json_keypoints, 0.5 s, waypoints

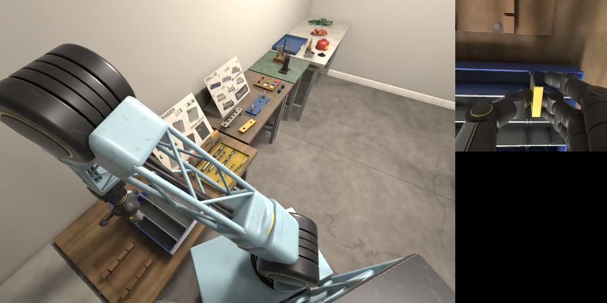R 451 445 105, 3 3 -100, 81 59 5, 0, tips 0 -8 175, 30 27 178, 0 11 176, -30 27 178. Camera 11 176 942, 59 -23 -78, -36 -93 0
{"arm": {"points": [446.8, 440.9, 225.2, 442.8, 438.9, 104.8, 459.0, 450.6, 105.7], "thumb": [0.0, -8.0, 174.5], "index": [30.3, 26.9, 178.1], "middle": [0.0, 11.3, 175.6], "ring": [-30.3, 27.5, 178.2]}}

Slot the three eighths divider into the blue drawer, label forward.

{"arm": {"points": [445.2, 443.3, 197.6, 442.2, 440.5, 77.3, 458.4, 452.2, 78.3], "thumb": [0.0, 7.1, 167.1], "index": [30.3, 27.2, 178.1], "middle": [0.0, -4.7, 168.1], "ring": [-30.3, 27.8, 178.3]}}
